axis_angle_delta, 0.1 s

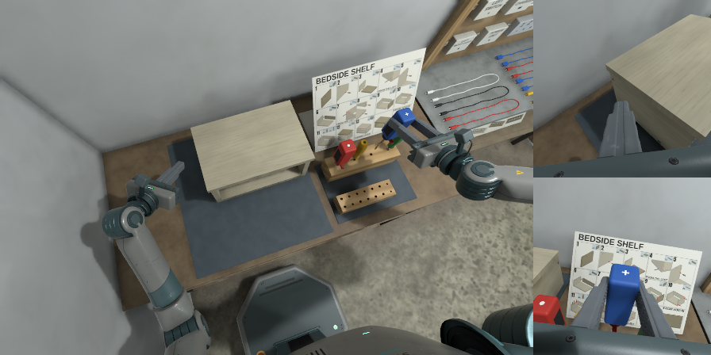R 542 -439 1155, 91 1 -42, 1 -100 0, 41. L 657 216 1044, 67 -47 -57, -58 -82 0, 0. Base. Camera 268 60 1810, 33 -11 -94, -32 -95 0

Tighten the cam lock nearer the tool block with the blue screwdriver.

right position: 0.0 -1.7 0.0; rotation: -0.53 -0.79 -0.30 0.2; gripper: 3.1
left position: 0.1 0.0 0.0; gripper: 0.0
base: 0.0 1.1 0.0
